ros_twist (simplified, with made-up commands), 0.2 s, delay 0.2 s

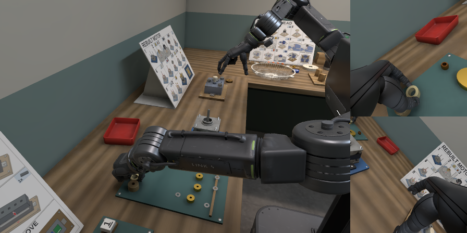R 452 -118 173, 0 0 -100, 98 18 0, 81, tips 13 -11 103, 20 88 105, 6 90 105, -8 34 56, -18 33 50. L 659 362 20, -4 -23 -97, -99 15 0, 11, tips 13 -22 105, 13 -54 106, 5 -38 54, -8 -34 49, -18 -34 44. Base. Camera 438 774 482, 23 -83 -51, -96 -27 2

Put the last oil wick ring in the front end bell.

right_twist: {linear: {x: 0.000, y: 0.000, z: 0.000}, angular: {x: 0.00, y: 0.00, z: 0.00}}
right_gripper: {position: 0.081}
right_thumb: {thumb_x: 0.000, thumb_y: 0.000, thumb_z: 0.000}
right_index: {index_x: 0.000, index_y: 0.000, index_z: 0.000}
right_middle: {middle_x: 0.000, middle_y: 0.000, middle_z: 0.000}
right_ring: {ring_x: 0.000, ring_y: 0.000, ring_z: 0.000}
right_little: {little_x: 0.000, little_y: 0.000, little_z: 0.000}
left_twist: {linear: {x: -0.069, y: -0.099, z: 0.087}, angular: {x: 0.03, y: 0.01, z: -0.05}}
left_gripper: {position: 0.000}
left_thumb: {thumb_x: 0.000, thumb_y: 0.000, thumb_z: 0.000}
left_index: {index_x: 0.000, index_y: 0.000, index_z: 0.000}
left_middle: {middle_x: 0.000, middle_y: 0.000, middle_z: 0.000}
left_ring: {ring_x: 0.000, ring_y: 0.000, ring_z: 0.000}
left_little: {little_x: 0.000, little_y: 0.000, little_z: 0.000}
cmd_vel: {linear: {x: 0.000, y: 0.000}, angular: {z: 0.00}}
